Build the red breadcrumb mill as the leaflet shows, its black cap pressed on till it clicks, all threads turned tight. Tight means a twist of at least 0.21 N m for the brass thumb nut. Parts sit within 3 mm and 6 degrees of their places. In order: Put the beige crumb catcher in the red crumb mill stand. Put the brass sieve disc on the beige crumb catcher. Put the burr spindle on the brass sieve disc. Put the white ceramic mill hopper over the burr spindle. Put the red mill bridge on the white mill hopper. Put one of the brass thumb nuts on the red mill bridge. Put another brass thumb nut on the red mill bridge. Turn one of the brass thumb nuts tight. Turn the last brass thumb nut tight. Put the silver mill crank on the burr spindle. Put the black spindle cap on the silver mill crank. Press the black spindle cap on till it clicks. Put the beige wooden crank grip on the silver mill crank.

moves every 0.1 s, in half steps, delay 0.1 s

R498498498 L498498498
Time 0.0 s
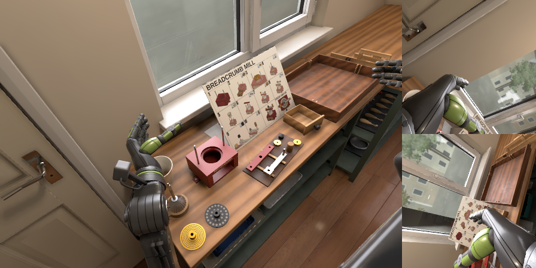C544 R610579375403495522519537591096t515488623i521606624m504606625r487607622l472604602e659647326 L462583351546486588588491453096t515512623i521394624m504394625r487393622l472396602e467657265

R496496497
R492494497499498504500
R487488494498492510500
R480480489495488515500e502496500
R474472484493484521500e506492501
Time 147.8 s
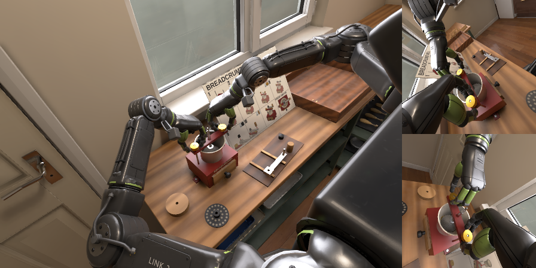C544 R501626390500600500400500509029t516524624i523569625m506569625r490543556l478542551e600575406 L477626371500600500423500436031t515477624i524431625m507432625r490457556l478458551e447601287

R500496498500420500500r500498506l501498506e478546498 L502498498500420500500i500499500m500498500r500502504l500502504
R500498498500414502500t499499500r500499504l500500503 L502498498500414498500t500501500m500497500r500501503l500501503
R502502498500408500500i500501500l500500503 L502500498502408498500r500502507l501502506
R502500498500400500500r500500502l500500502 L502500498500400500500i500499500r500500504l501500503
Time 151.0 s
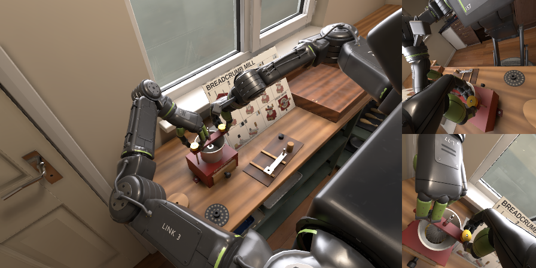C544 R502626391498600500438499578019t510529624i524563625m506563625r490543556l478542551e587572404 L477627372501600502401500511020t513471624i524435625m506437625r490457556l478459551e455595305

hold
R499496496500500498500t506507499i499496499m500497499 Lt499494499i500504499m500502499
R499496496500498498500t499500500i500499500m500499500 L499498494500498500500t500499500i500501500m500500501
Rt500498500i500502500m500502500 Lt500502500i500498500m500498500
R499498496500498500500t501496500i500504500m500504500 Lt500504500i500496500m500496500
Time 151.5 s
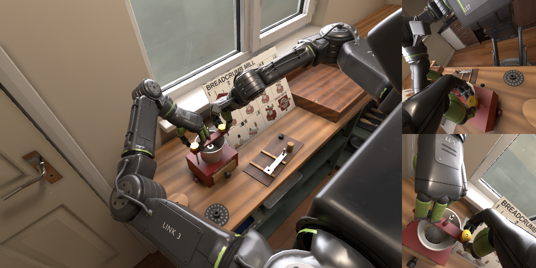C544 R502626391499600500437499578020t510528624i524564625m506563625r490543556l478542551e587572404 L477626372500600501401500510021t513472624i524434626m506437625r490457556l478459551e455595305

R499498496500476500500t503495500i500506500m500506500r500499502l500499501 L501498496500476502500t500504500i500496500m500496500
R501500496498436500500t505495500m500505500r500496503l501498505 L500500498500436502500t500502500m500497500e470514449
R502500498498412500500t504498500r500499505l500499504 L500500498500412500500m500497500r500500501
R504498501500412500500i499501500r500499504l501498504e552502506 L503498496500412498500t501501500m500497500r500503503l500501501
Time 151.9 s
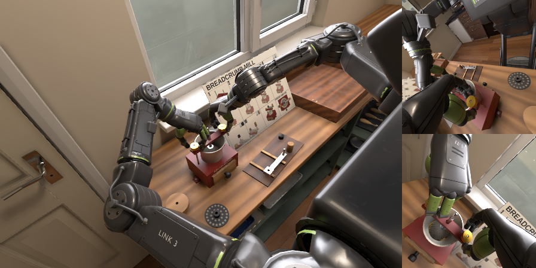C544 R501626390499600500421500562031t512523624i524570625m506569625r490541557l478540552e592573405 L477626371499600501401499487029t512476624i524430626m506432625r490457556l478459551e452596299

R502498498502416500500r499501505l501499504 L502498498502416498500t502501500r500502506l501502505
R500496500500420502500l501499504 L500498498502420498500r500501504l500501504
R500500500498424502500r500500503 L500500498500424498500r500500503l500501503
R500498500500436502500t501508500i500490500m500491500r500499503l500500502 L502498498500436498500t501491501i500506500m501510500r500500505l501501505
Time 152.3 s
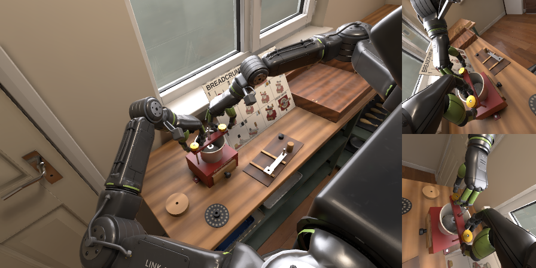C544 R501626390500600500400500502033t514522624i523571625m506570625r490541563l479539558e600574405 L477627371499600501428500430032t514476624i524429626m506429625r490459561l478460555e445599285

R502498498502464502500t501504500i500497500m500498500r500499502l500500501 L502498498500466498500
R502498498500490500500t500500501i500498500m500499501 L502498498500492500500t501496500i500507500m500506500
R503498496500502498500i500499499m500495500 L502498498t501496499i499503500m499503499
Rt500498500i500499500m500495500 L502498498500504500500t502484495i499507498m499508496r500500499l500499499
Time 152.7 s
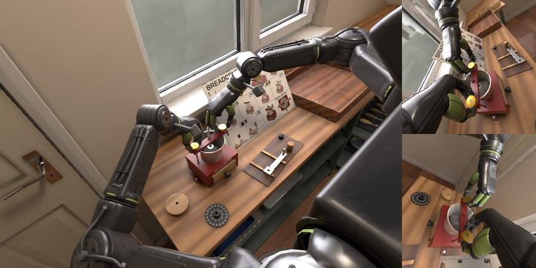C544 R501626390499600500404499473026t515526624i524566626m506567625r490540566l479539560e599577406 L477626371500600501451501413023t514473625i524434626m507435626r490460566l479461559e444599281

R502498498500502500500m500494500 Lt503473491i498511496m499513494r500500497l500500497
R502498498500504500500t501513497i499495499m499495497r500500499l500501499 L502498498500502500500t502478493i499510497m500511496l501500497
Rt502525493i499489497m499490495r500500497l501500497 L502498498500502500500t503477492i498510496m500511495r500500497l501500497
Rt503530490i498487495m499487493l501500497 L502498498500502500500t504474491i498512496m500513495r500500497l501499497
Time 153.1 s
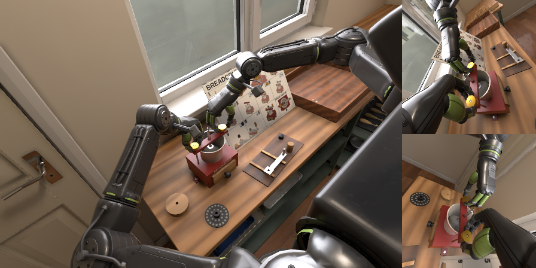C544 R501626390499600500403499475023t515526624i523565625m506563626r490540566l478539560e599577406 L477627371500600501450501414020t514471624i524436626m506437625r490460563l479461557e444599281

R502498498t503520494i499491497m500491496r500500497l501501497 L502498498500502500500
Rr500500497l501501497 Lt504471489i498513496m499514494r500500497l500500498
Ll500500498
Rr500500497l500500498 Lr500499497l500500498
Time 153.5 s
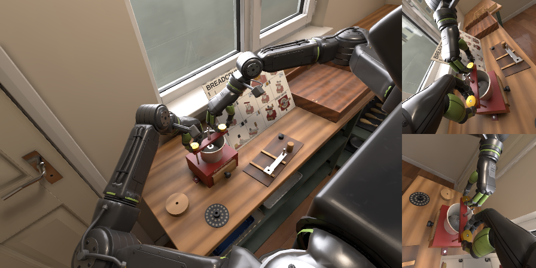C544 R501626390499600500403499476020t515529624i524564625m506563625r490540562l479540556e599577406 L477627371500600501448501414019t514471624i524436625m506437625r490460560l479460554e444599281

Ll500499498
Rr500501497l500500498
R502498498 Lt504473490r500499498l500499499
hold
Rr500501498l500501499
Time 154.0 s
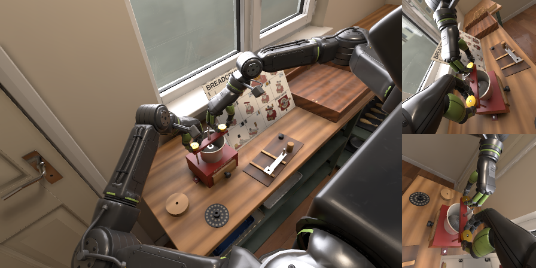C544 R501626390499600500403499476020t515529624i524564625m506563625r490541558l479540553e599577406 L477627371500600501448501414019t514471624i524436625m506437625r490458557l478459551e444599281

Lt504474491m500513495r499499499l500499500
hold
R502500498500502500500i498490497r499502499l500501499
R502498498500514500500 L502496498500512500500
R502498498500528500500t503521493e506480499 L502496498500528500500
R502498498502536502500m499490496 L502498498500536500500t503476491i498512496m499512494e505496521
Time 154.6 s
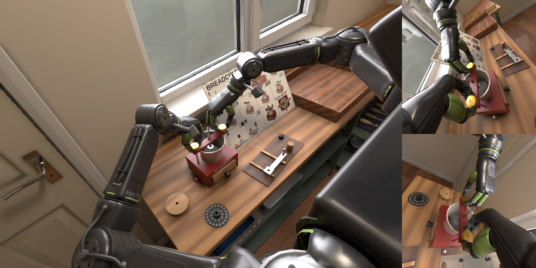C544 R501626390499600500402499480020t514529624i523564625m506563625r490543556l478542551e600577406 L477627371500600501445501416019t514471624i524436625m506437626r489457556l478458551e444599282

R502498498502538500500t505524492i498488496m499488495 L503496496500538500500m499511495
R502498500500540500500t507526490i498487495m499486494 L505496497500540502500
R502498500500540500500t509528489i498486495m500485493 L505496497500540500500t499474490i499515495m500511495
R502498500500540500500 L505496495500540500500t498473490i499516495m501511495
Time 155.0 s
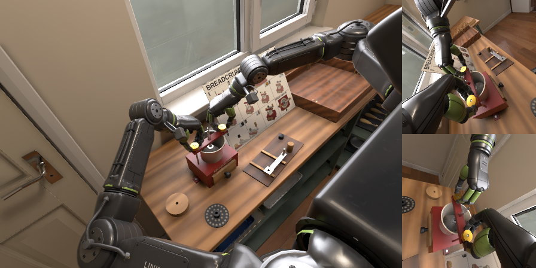C544 R501626390499600500400499507019t510529623i524563625m506564625r490543556l478542551e600572405 L477627372500600501425501434019t518470624i523434626m505439625r489457556l478458551e446599286

R502498500500538500500t511527490i498487496 L505496495500538500500t497472489i499517494
R502498500502530500500 L505496493498530500500t496473489
R502498500502522500500t512528489 L505496493498522502500t495474490
R502498500500516500500 L506496491500518502500
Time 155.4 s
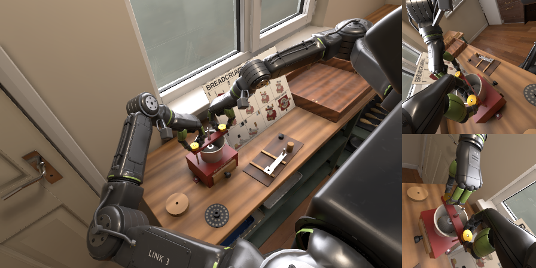C544 R501626390499600500405499532019t510529623i525562625m507564625r490543556l478542551e598571405 L477627372500600502411501455018t519470624i524434626m506440625r489457556l478458551e448598292

R502498500500514500500t513528490m498486494 L506496491500516500500t494474490i498517495m500508496
R502498500500514500500 L506496491498514500500
R502498498500514500500t514527490 L505496493498514500500t493475490i497516495
R502498498500514500500 L505496493500516500500t493476491
